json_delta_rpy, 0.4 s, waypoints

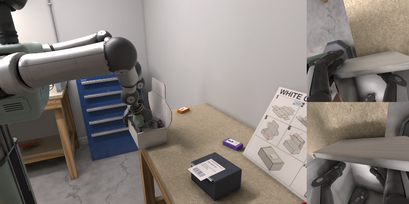R 550 -61 895, 39 11 -91, -92 5 -39, 59, tips 0 -40 145, 23 36 145, 0 38 147, -23 38 147. L 504 94 900, -9 20 -98, 94 -30 -15, 71, tips 0 46 144, 23 -43 147, 0 -43 146, -23 -43 147. Base. Camera 316 -933 1367, 26 91 -33, 95 -30 -7

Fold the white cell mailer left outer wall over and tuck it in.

{"right": {"position": {"x": 0.4, "y": -2.3, "z": -17.4}, "rotation": {"roll": 0.7, "pitch": -1.0, "yaw": 0.3}, "grip": 0.52, "thumb": {"thumb_x": 0.0, "thumb_y": -0.3, "thumb_z": 0.0}, "index": {"index_x": 0.0, "index_y": 28.3, "index_z": 1.7}, "middle": {"middle_x": 0.0, "middle_y": 5.7, "middle_z": 0.2}, "ring": {"ring_x": 0.0, "ring_y": -0.2, "ring_z": 0.0}}, "left": {"position": {"x": 2.8, "y": 10.3, "z": -6.9}, "rotation": {"roll": 1.4, "pitch": 1.6, "yaw": 4.8}, "grip": 0.54, "thumb": {"thumb_x": 0.0, "thumb_y": -2.9, "thumb_z": 1.0}, "index": {"index_x": 0.0, "index_y": -0.3, "index_z": 0.0}, "middle": {"middle_x": 0.0, "middle_y": 0.8, "middle_z": 0.0}, "ring": {"ring_x": 0.0, "ring_y": 1.6, "ring_z": 0.0}}}
